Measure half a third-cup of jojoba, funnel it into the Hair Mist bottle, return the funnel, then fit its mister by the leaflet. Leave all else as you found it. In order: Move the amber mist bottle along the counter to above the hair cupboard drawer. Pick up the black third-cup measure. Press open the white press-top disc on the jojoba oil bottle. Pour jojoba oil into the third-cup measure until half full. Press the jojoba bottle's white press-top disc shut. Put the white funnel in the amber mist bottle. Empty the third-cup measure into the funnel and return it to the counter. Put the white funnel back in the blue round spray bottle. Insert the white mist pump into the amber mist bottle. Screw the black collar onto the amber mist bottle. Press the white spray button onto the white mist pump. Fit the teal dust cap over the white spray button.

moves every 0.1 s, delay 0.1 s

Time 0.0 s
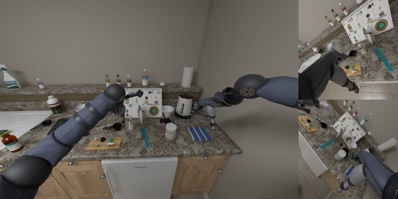C527 R560575341500600500461500592096t515488623i521606624m504606625r487607622l472604602e622523257 L461586360500600500539500408096t515512623i521394624m504394625r487393622l472396602e419574285 E477527

hold
E509509
E529530
E549549
E552553
E537537
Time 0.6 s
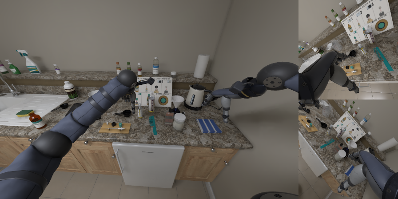C535 R575571333500600500473500596096t515488623i521606624m504606625r487607622l472604602e625519241 L479583364500600500527500404096t515512623i521394624m504394625r487393622l472396602e428570295 E485534

hold
hold
hold
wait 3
E503500
E521498
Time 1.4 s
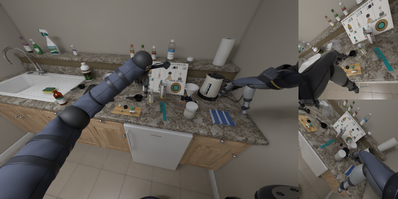C540 R585569326500600500483500598096t515488623i521606624m504606625r487607622l472604602e626517230 L492581366500600500517500402096t515512623i521394624m504394625r487393622l472396602e435568303 E490540

E551494
E582490
E600487
E598488
E575490
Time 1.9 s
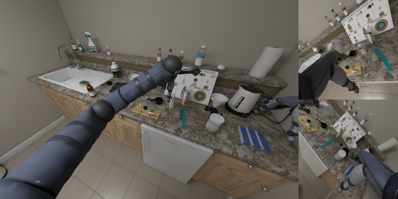C538 R610570296500600500512500599096t515488623i521606624m504606625r487607622l472604602e621518193 L533582362500600500488500401096t515512623i521394624m504394625r487393622l472396602e460569318 E507538

hold
hold
hold
hold
hold
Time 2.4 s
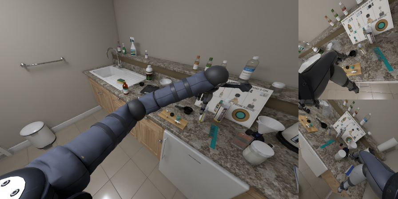C536 R624571265500600500537500593096t515488623i521606624m504606625r487607622l472604602e609519162 L567582349500600500463500407096t515512623i521394624m504394625r487393622l472396602e484570325 E522536

hold
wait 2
R502502503502499500500
R506504508505498501500e510516499
R510508514509497502500e516528499
R511512520512496502500e520536502
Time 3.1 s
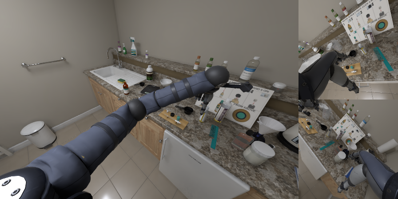C536 R626572267499600505535495593096t515488623i521606624m504606625r487607622l472604602e611522162 L567582348500600500463500407096t515512623i521394624m504394625r487393622l472396602e485570325 E522536

R509514528513494501500e524542507
R504515536514492500500e526545515
R498515541514491499500e524541521
R492512544513490498500e522537526
R487509542511490497500e519530528
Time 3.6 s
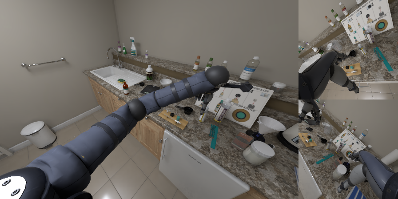C536 R628579287495595530522472593096t515488623i521606624m504606625r487607622l472604602e623544168 L567582348500600500463500407096t515512623i521394624m504394625r487393622l472396602e485570325 E522536

R485506537509491496500e516523527
R486504528507492497500e510516521
R490502516505495498500
R496501506
hold
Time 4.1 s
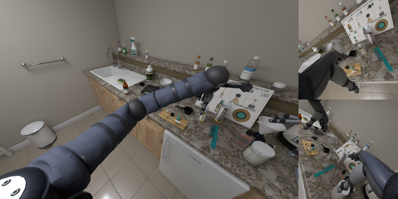C536 R622582303495591541507459591096t515488623i521606624m504606625r487607622l472604602e631556181 L567582348500600500463500407096t515512623i521394624m504394625r487393622l472396602e485570324 E522536

hold
hold
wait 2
Li501500500m501500500r500516501l500505502
Li502500500r500543492l502529507
Li502500500m502500500r502561465l506557491
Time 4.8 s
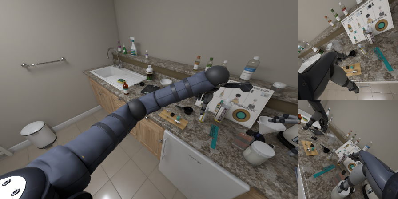C536 R622582303495591542507459591096t515488623i521606624m504606625r487607622l472604602e631556181 L567582348500600500463500407096t515512623i521394624m504394625r487398622l472397603e485569324 E522536

Lr503546448l507557463
Ll504530455
Lr501503482l500506469
Ll500500491
Lr500499496l501500496
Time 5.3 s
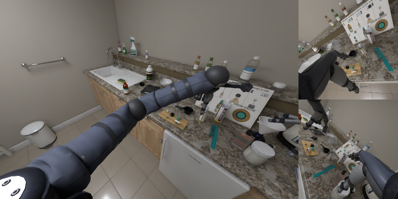C536 R622582303495591542507459591096t515488623i521606624m504606625r487607622l472604602e631556181 L567582348500600500463500407096t515512623i523394624m506394625r490461570l478461564e485569325 E522536

B500500504
Lr500500498 B500500514
Lr500500499 B500500526
R498500502 L498500501 B500500537
L497500502 B500500547
